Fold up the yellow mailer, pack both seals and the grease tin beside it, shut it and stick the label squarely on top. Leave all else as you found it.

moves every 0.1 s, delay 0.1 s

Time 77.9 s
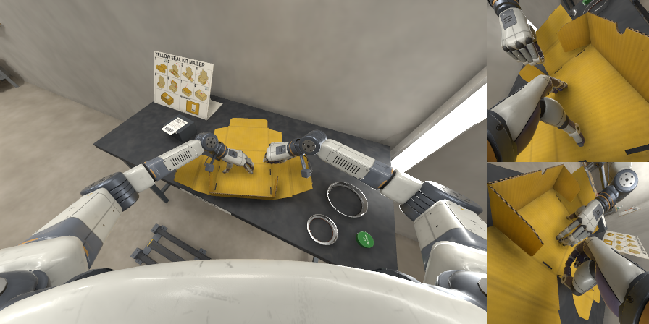C553 R532649360502594534400500507000t517538607i519551608m506543575r490540566l479539560e613596290 L494662357507600502400507500096t514519618i521394624m504394624r488394622l472397603e412604301 E500554

R499512492505500500500t501504497i501495497m500500497r500500497l500500497 Lm500510504
R499511495504500500500t501502498i501497498
R499511496504500500500m500500497r500500497
R500509498503500500500m500500497r500501498l500501498
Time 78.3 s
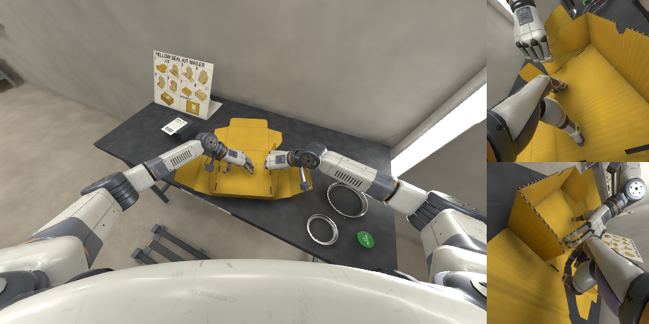C553 R532654355502591542400499507000t518540606i519551608m506543572r490540563l479539557e616598284 L494662357507600502400507501096t514519618i521394624m504393625r488394622l472397603e412604301 E500554

R500507500502500499500m500500497r500501498
Lm501510503
Rt500502499r500501499
R500503503m500500499r500501499
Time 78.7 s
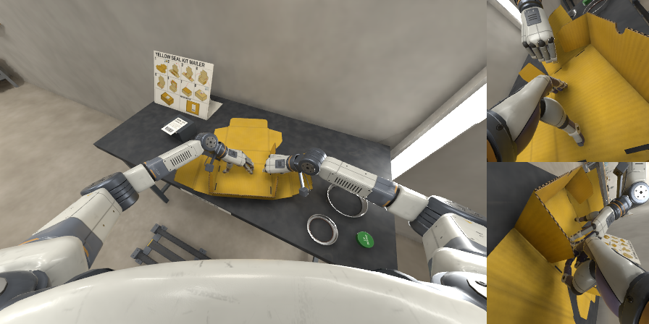C553 R532655354503589545400500507000t517540606i520551608m507543569r490541561l478540555e616599282 L494661357507600502400507500096t514519618i521394624m504393625r488394622l472397603e412604301 E500554

hold
R500499505499500500500t500501499i500499499
R501482514494500501500t500497500i499504500m500500501r500500501l500500501
R501464525489500501500t500490501i499513501m500500504r500500502l501499502
R502458533485500501500t499485500i497518500m500500505l500499504
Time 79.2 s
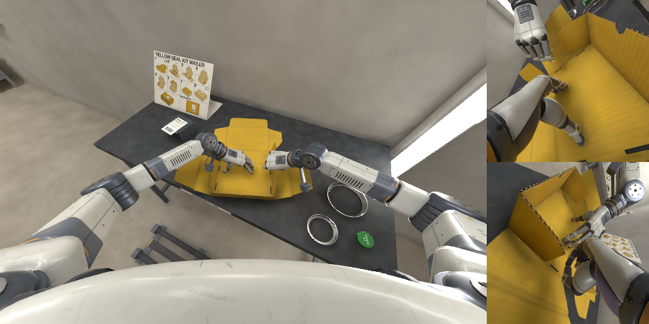C553 R532647358502592538400500507000t517536606i519555608m507543570r490541562l479540556e616595287 L494662357507600503400507500096t514519618i521394624m504394625r488394622l472397603e412604301 E500554

R503463536483500501500i498516500m500500505r500500502
R504477540482500501500t500492500r500500502l500500502
R506492544482500501500t500497500i499503500r500500502
R506505544482500501500t500499500e461490536
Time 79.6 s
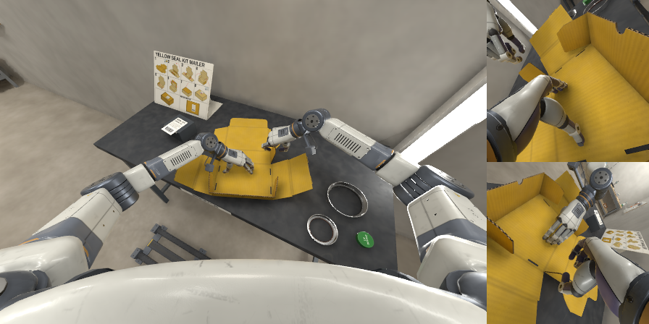C553 R534636370501598518400500507018t517524607i517571608m507543574r490541564l478539559e609590298 L494661357507600502400507500096t514519618i521394624m504393625r488394622l472397603e412604301 E500554

R506511542483500501500i500499500r500499501
R505521531488501501500r500499501
R503529517494501500500
R503525508r500500501
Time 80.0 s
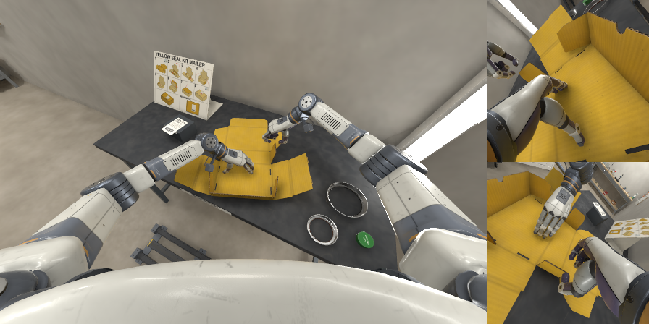C553 R536643383499600496400499507019t517523606i517570608m507543574r490540565l479539559e590588312 L494662357507600502400507500096t515519618i521394624m504393625r488394622l472397603e412604301 E500554

R502513505499500500500
hold
Lm500510504
Rt501503500i501496500
R500511504t501505500i501495500
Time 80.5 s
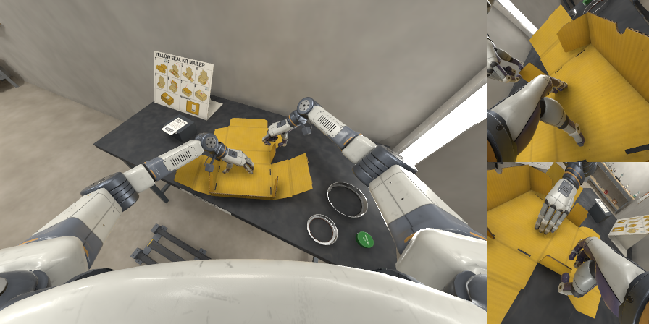C553 R536646383499600496400499507018t517523606i517570608m507543574r490540566l479539559e588589313 L494662357507600502400507500096t515519618i521394624m504393625r488394622l472397603e412604301 E500554

R499519504i501495500
R499519504i500495500 Lm500511503
R500511504t500502500i500495500
R500506504t500502500i500495500
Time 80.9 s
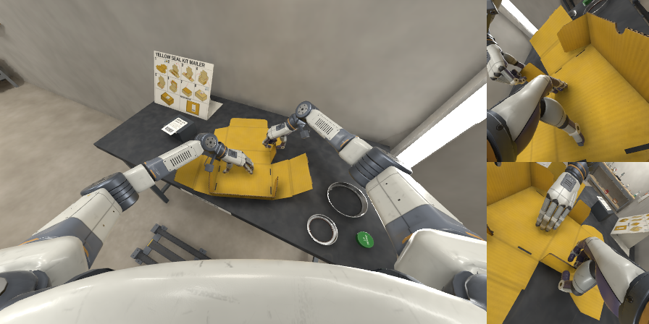C553 R536651383499600496400499507010t518528606i518563608m507543574r490540566l479539559e586591313 L494662357507600502400507501096t515519618i521394624m504393626r488394622l472397603e412604301 E500554

Rt500503500i501495500
Rt500503500i501495500 Lm500510502
Rt500504500i501495500
Rt500504500i500495500
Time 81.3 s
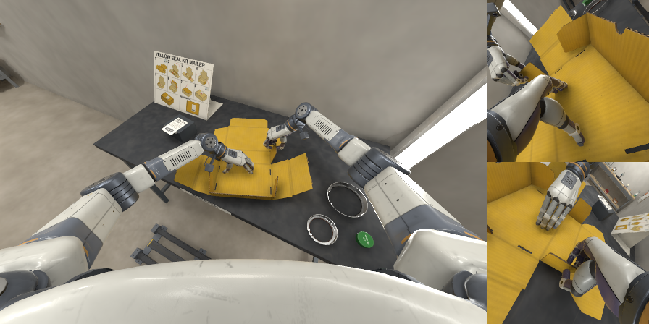C553 R536652383499600496400499507005t517531607i519558608m507543574r490540566l479539559e586591313 L494662357507600502400507501096t514519618i521394624m504394626r488394622l472397603e412605301 E500554

Rt500504500i500495500
Rt500503500i500496500
Rt501502498i501497498m500500499r500500499
Rt501509494i502492494m500500497r500500497l500500498
